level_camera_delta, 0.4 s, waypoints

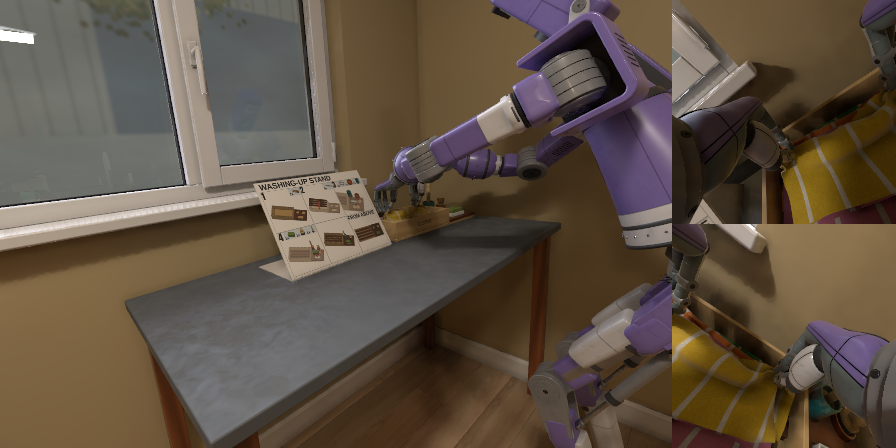R 315 227 1366, -12 98 15, -59 -20 78, 0, tips 16 35 124, 21 46 124, 5 47 124, -13 47 121. L 176 227 1261, -12 98 15, 60 19 -78, 0, tips 16 -35 123, 22 -47 125, 4 -43 123, -13 -47 121. Base. Camera 329, -2 21 98, 100 8 0

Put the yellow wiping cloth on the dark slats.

R492519509505500503500t503528488i497484492m500493496r500500500 L492519509505500503500t502475489i497516492m501504498r500500500 B500500500
